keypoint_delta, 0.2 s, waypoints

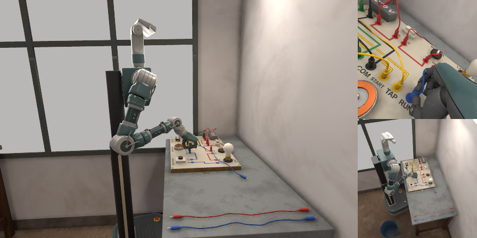R 60 472 1223, -2 99 14, 97 -1 23, 1, tips 17 34 107, 19 57 108, 7 43 74, -10 40 66, -22 39 60. Base. Camera 1323, 0 22 98, 100 2 0

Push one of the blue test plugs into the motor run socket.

R501500500502500501493501499t501504498i501494497m500500500r500500499l500500499 B500500500
